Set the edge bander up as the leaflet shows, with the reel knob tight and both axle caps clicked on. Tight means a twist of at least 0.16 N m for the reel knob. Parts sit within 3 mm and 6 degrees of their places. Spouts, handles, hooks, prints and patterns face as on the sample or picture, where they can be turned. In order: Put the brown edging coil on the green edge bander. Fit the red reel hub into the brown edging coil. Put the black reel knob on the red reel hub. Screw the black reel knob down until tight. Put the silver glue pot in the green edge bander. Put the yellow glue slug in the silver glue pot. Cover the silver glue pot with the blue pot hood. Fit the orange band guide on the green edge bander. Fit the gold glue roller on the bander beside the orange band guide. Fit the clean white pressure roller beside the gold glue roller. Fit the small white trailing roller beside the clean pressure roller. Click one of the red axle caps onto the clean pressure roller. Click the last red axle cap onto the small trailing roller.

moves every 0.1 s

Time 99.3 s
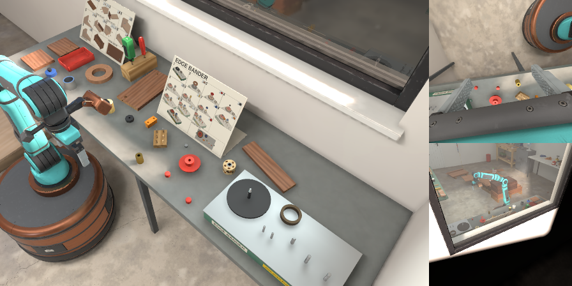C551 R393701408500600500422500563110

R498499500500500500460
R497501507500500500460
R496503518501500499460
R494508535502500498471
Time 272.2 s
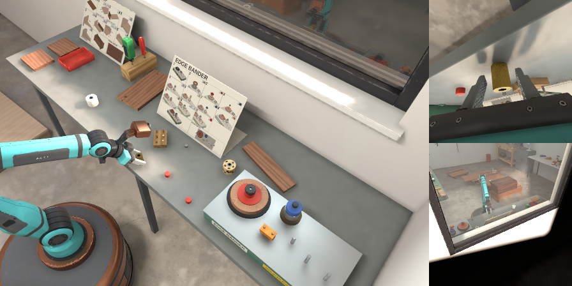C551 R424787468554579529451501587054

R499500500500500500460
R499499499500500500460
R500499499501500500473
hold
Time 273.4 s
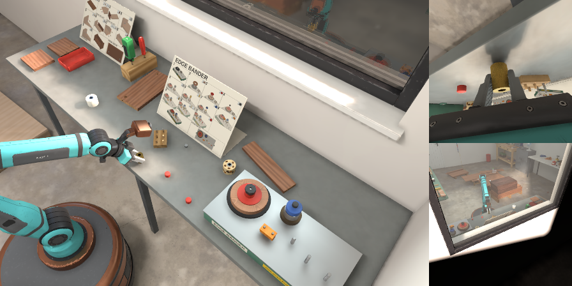C551 R425785467554579529452500588027

R541475471500511500500
R554477462500514500500
R560478457500515500500
R562479455500515499500
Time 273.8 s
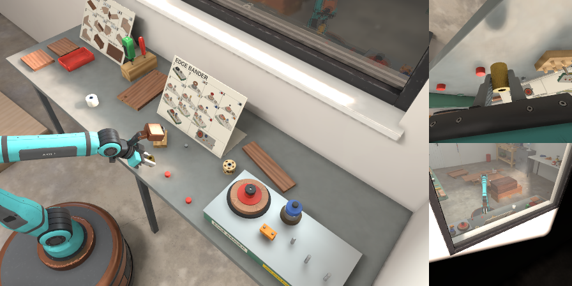C551 R441778456557580522465499594027

R563479455499515499500
R563478455499514499500
R563478455499514500500
R562478455499513500500
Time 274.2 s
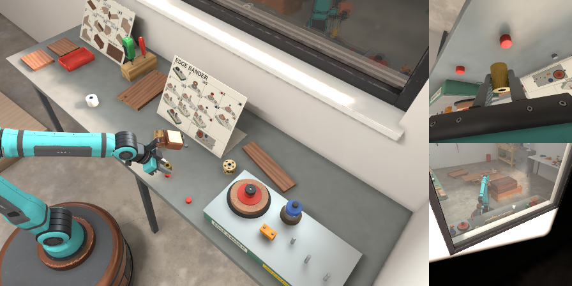C551 R460771442559580513479500598027

R562478455500512500500
R562478456500511500500
R563478456500510500500
R563478456499510500500
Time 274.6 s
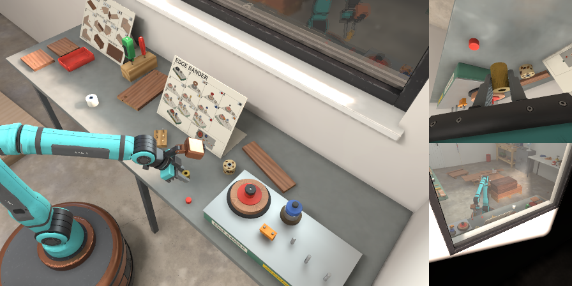C551 R477766430559580507490499599027

R563478456499509499500
R563479457499509499500
R563481457499509499500
R563482458500508499500
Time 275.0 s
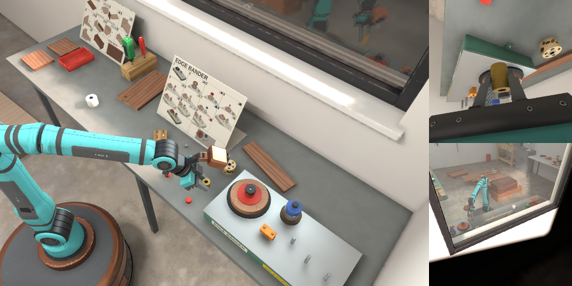C551 R497760417560580500499500600027

R564484458500508499500
R563485458500507499500
R564487458499507499500
R564489458499506499500
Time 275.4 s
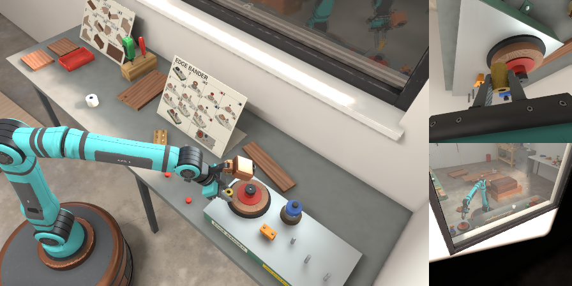C551 R519755402560580495508500600027

R565492459499506499500
R565494459500505498500
R565496460500505498500
R565498460500505498500
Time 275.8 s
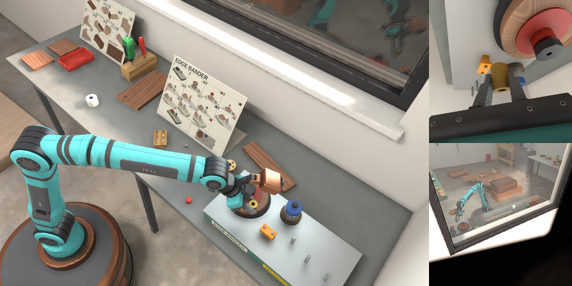C551 R537754391560580492513500599027

R565500460499505499500
R564503461499504499500
R562505462499504499500
R556507466500503499500
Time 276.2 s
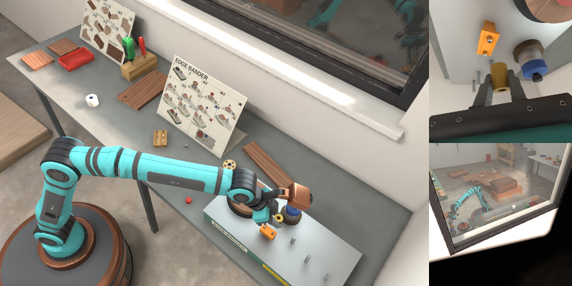C551 R560756377559580489518500598027

R549508471500503499500
R539508476
R528507483
R516504490500501499500
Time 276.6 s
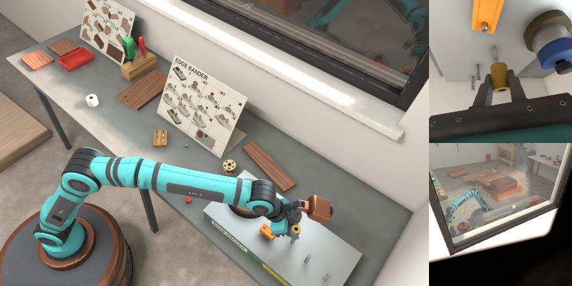C551 R572759370559579488520500598027

hold
R502498498
hold
hold
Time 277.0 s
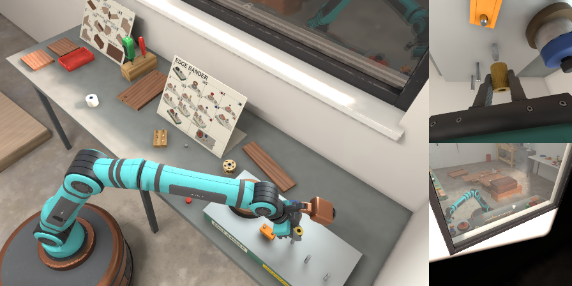C551 R574759369560579487521500598027

hold
R498498500
hold
R497497500
R497497500
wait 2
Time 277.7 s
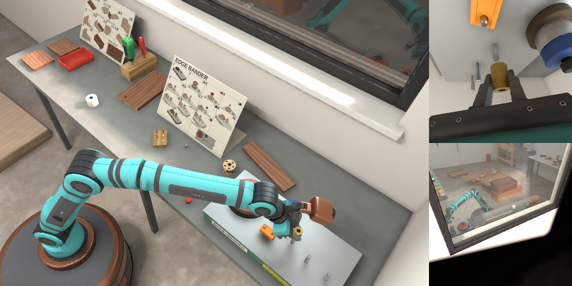C551 R573759369560579487521500598027

hold
R498498500
R497499499
R497501499
R497503499
R498504499499500500500
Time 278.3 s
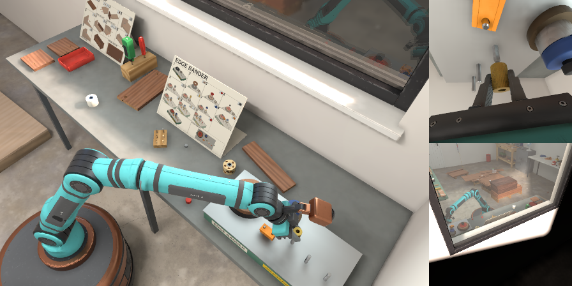C551 R573760368560579487521500598027

R498505499
R498505500
R498506500
R498506500
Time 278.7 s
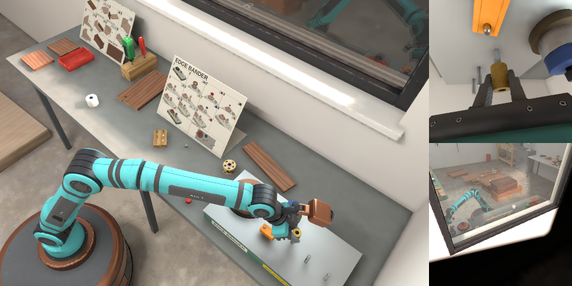C551 R573762368560579487521501598027

R498506500
R498505500
R499505500
R499505500
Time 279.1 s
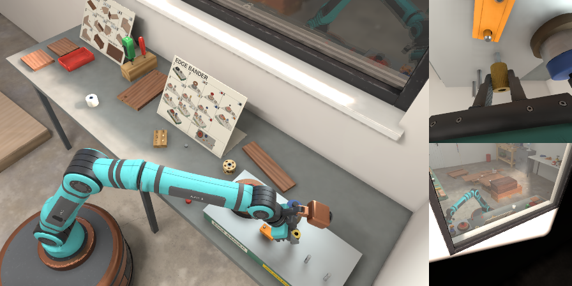C551 R573765368560579486521501598027

R499506500
R498506500
R498505500
R498505500
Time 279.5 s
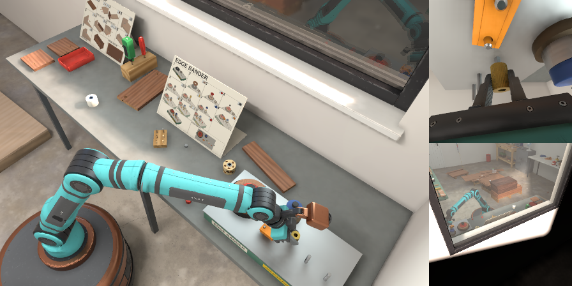C551 R573767368560579486521501598027

R498505500
R498505500
R498505500
R498505500
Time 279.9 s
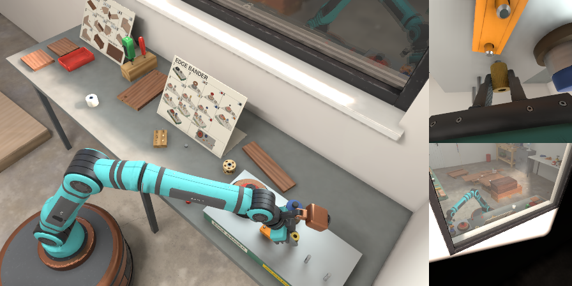C551 R573770368560579486521501598027

R498506500
R498506500
R498506500
R498505500
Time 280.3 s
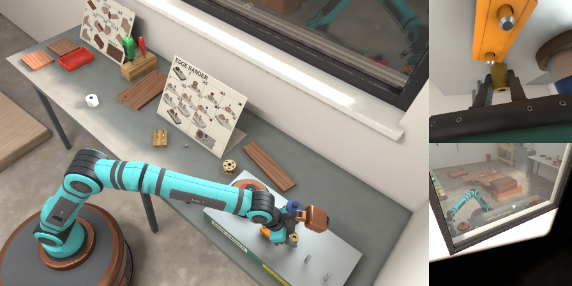C551 R573772368560579486521501598027

hold
R499498500
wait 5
R498498500500500500516
hold
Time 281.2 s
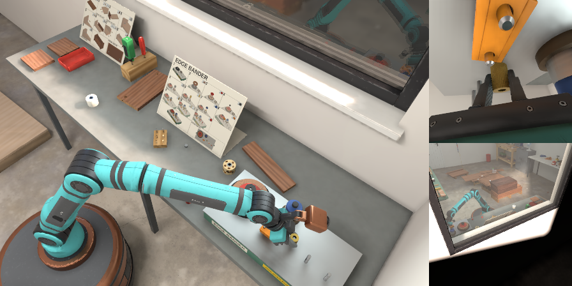C551 R573772368560579487521501598030

hold
hold
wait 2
R496487500
R491474501
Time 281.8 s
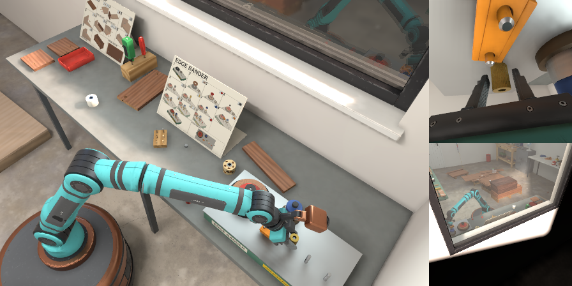C551 R573772368559579487521501598043

R484455503
R477444507501500499500
R467441513501499499500
R458444520501498500500
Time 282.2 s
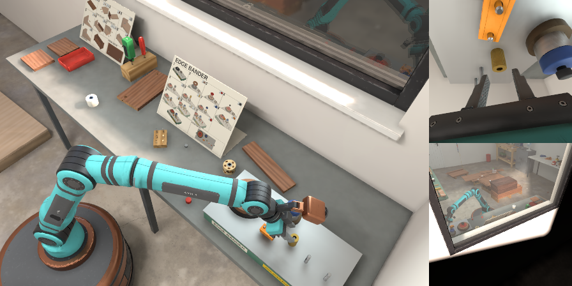C551 R567758370560579487521500598043

R448455528500497500500
R442465534500497500535
R438476539500496500500
R437484541500495500500
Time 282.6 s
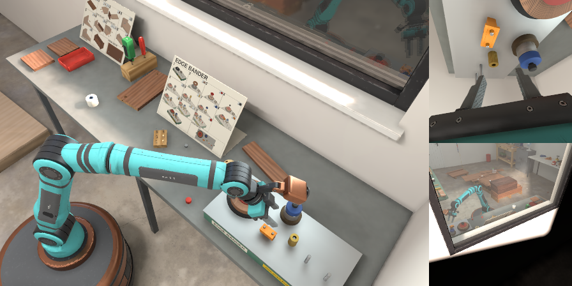C551 R551745380561579489518500598066

R437491543500495501500
R437496545500494501500
R438499546500494501500
R438502547500494501500
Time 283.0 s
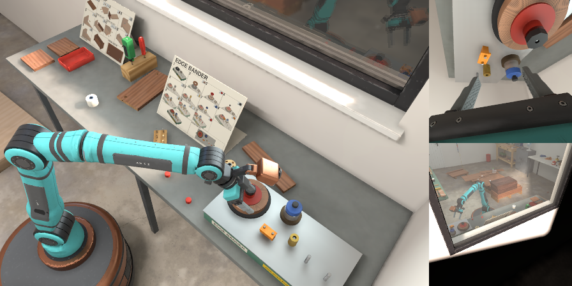C551 R532744394561579492512501599078

R439504547501493501500
R439506548501493501500
R440506548501492501500
R440507550500492501500
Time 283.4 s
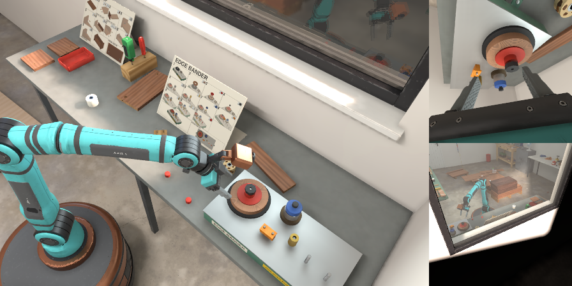C551 R514746409561579497505500600078

R441508550500491501500
R441509551500491501500
R441509551501490500500
R441508551501490500500
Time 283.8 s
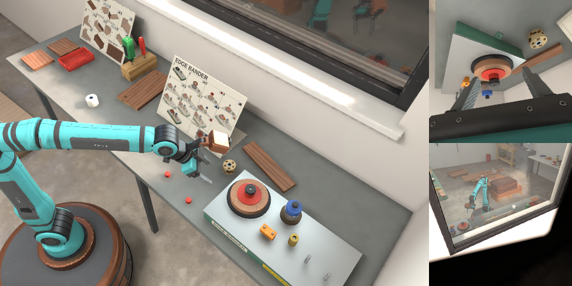C551 R496749425560580502495501600078

R442508551501489500500
R442508552500488501500
R443509552500488501500
R442509553500487501500
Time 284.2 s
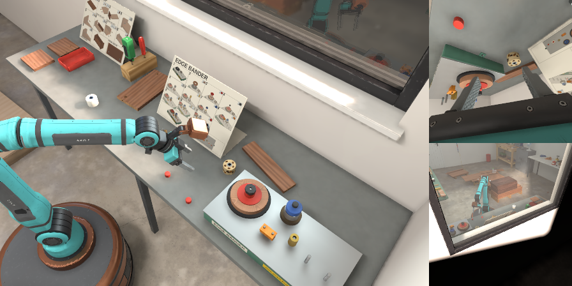C551 R479752441560580509483501599078

R442508553501487501500
R442508553501486500500
R442508553501486500500
R442507553501485500500
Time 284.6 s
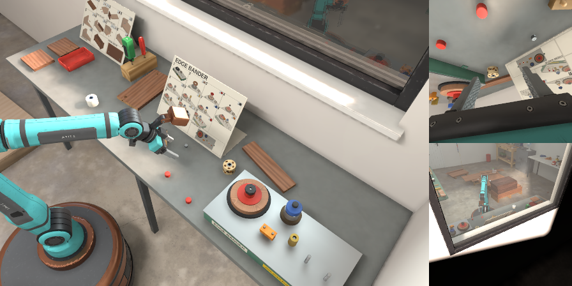C551 R461755458558580518470501595078

R442507553501485501500
R442507553501484501500
R442507553501483501500
R442508553501483500500
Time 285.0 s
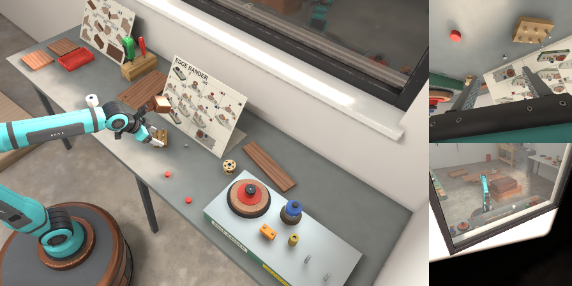C551 R443757474554580527454501589078

R441507552501482500500
R441508552501482500500
R441507552501482501500
R440507552501481501500
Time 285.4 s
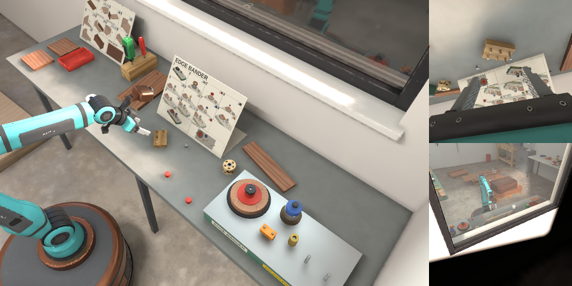C551 R426760491548580536439501579078

R440507552501481501500
R439507552501481500500
R439507551501481500500
R439508551501481500500
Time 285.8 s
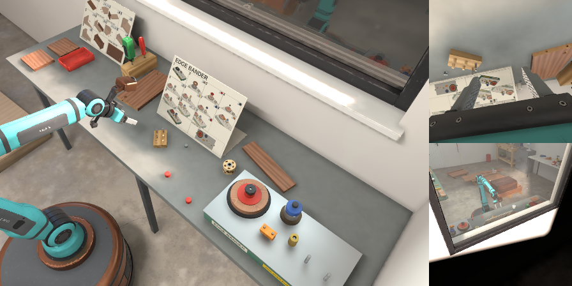C551 R410762505541580544426501567078

R439508551501481501500
R438508551501481501500
R438508550501481501500
R438508549501482501500
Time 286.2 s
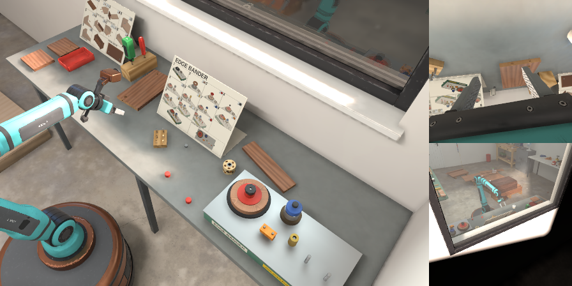C551 R389766523531579552413501549078

R438508549501482501500
R438508549501482501500
R438509548501483501500
R439509546501484500500
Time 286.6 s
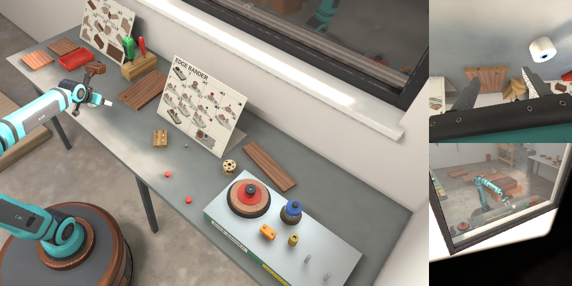C551 R370769538520579557405501532078

R444509542500486501500
R451508537500488501500
R462507530500490501500
R471506522501493501500
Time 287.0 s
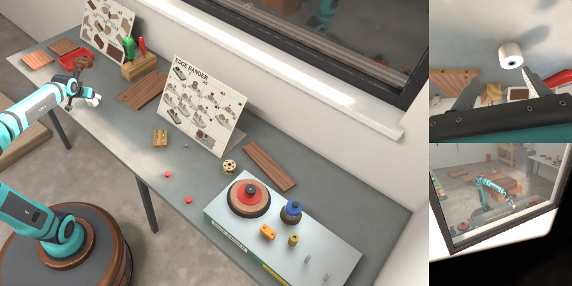C551 R355772550512580559402501519078

R482504514
R490501507501498500500
hold
R499499500
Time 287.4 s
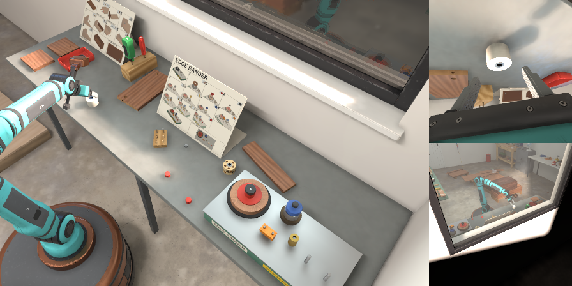C551 R350773554510579560401501516078

hold
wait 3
R501499499
R502499498
hold
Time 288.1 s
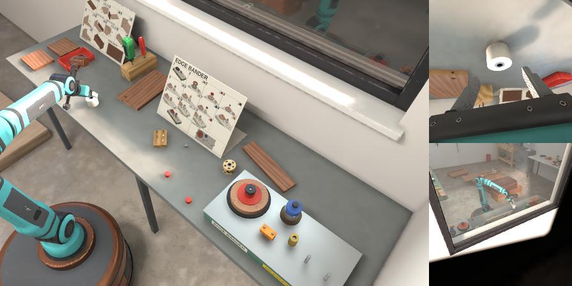C551 R350773554510579560401501516078

hold
hold
hold
R499509504
R499519509500500501500
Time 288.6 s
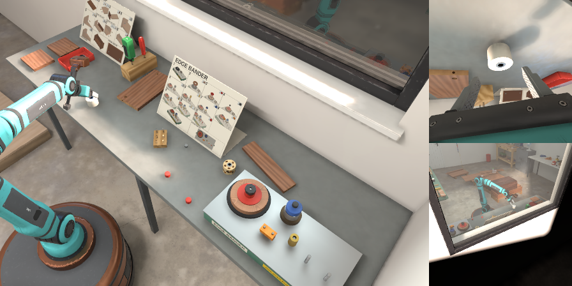C551 R351773554510579560401500516078

R500530513
R501534513
R501531510
R501526508
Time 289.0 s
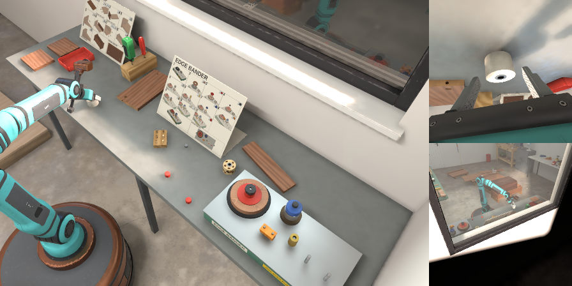C551 R351783558509579560401500516078

R500516505
R500508502
hold
R500500499500500500460
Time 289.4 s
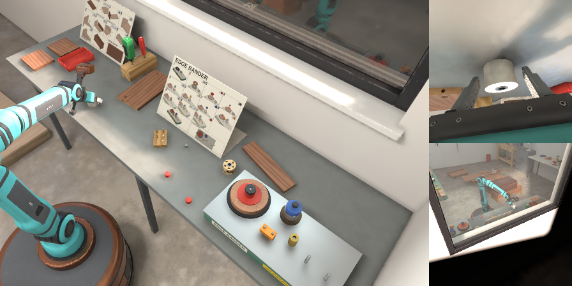C551 R351788559509579560401500516078

R500499499500500500460
R500499499500500500460
R500499499500500500460
R500499499500500500490
R500499499500500500490
R500499499500500500490
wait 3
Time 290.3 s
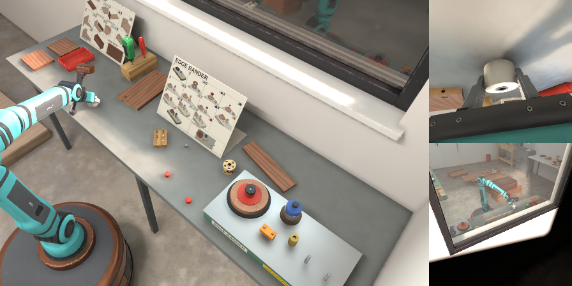C551 R351788559509579560401500516053

hold
R503490496
R509481490500502499500
R523476477500505499500
R537476463500509500500
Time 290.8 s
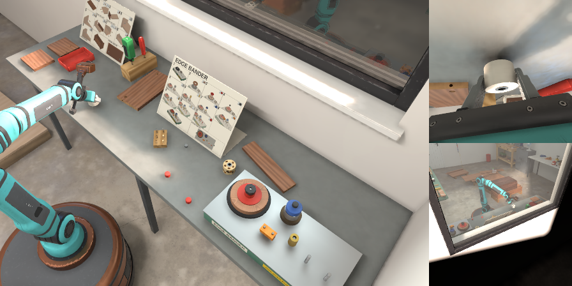C551 R355783556511579560402500518053

R549478453501512500500
R555481448500515500500
R558482446500516499500
R559483445500517499500
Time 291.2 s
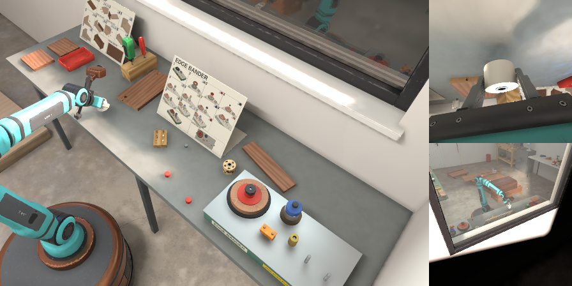C551 R369778542518579558405499530053

R559483445500517499500
R559483445500518499500
R559483445499519499500
R560484445499519499500
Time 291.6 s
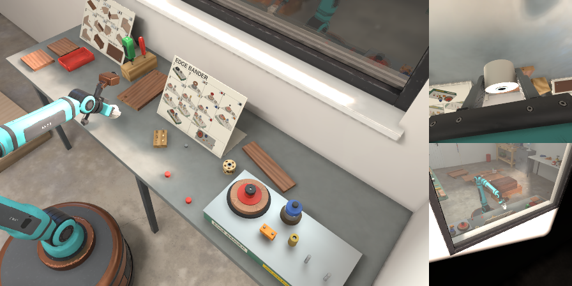C551 R389773523530579554413499549053

R560484444499520499500
R560484444500520499500
R560484444500520499500
R560484445500520499500
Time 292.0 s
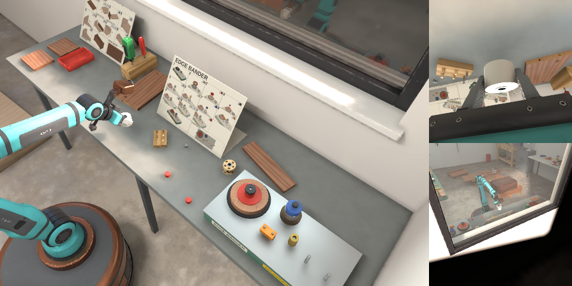C551 R407768506540579547425499566053

R560484445499520499500
R560485445499520499500
R561486444499520499500
R561486444499520499500
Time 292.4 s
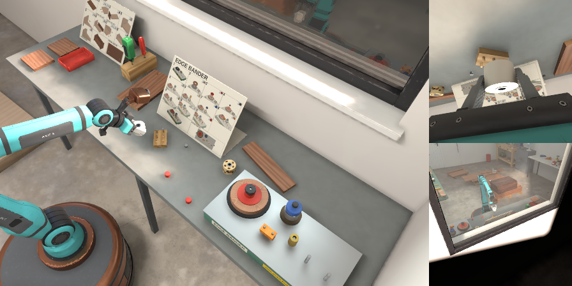C551 R426764489549579537440499580053

R561486445500520499500
R560486445500519499500
R560487445500519499500
R560487445499518499500
